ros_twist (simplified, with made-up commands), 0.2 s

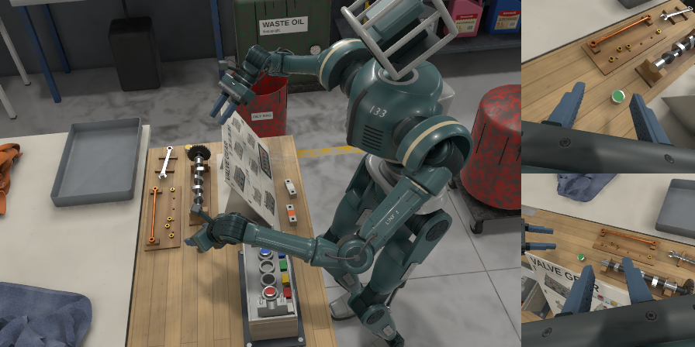R 453 -264 329, 74 20 -64, 26 -97 0, 36. L 621 -11 148, 32 -68 -66, -90 -44 1, 58. Base. Camera 766 950 1257, -25 -69 -68, -92 38 -5

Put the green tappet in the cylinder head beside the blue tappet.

right_twist: {linear: {x: 0.000, y: 0.000, z: 0.000}, angular: {x: 0.00, y: 0.00, z: 0.00}}
right_gripper: {position: 0.036}
left_twist: {linear: {x: -0.003, y: -0.152, z: -0.154}, angular: {x: 0.03, y: 0.00, z: -0.57}}
left_gripper: {position: 0.058}
cmd_vel: {linear: {x: 0.000, y: 0.000}, angular: {z: 0.00}}
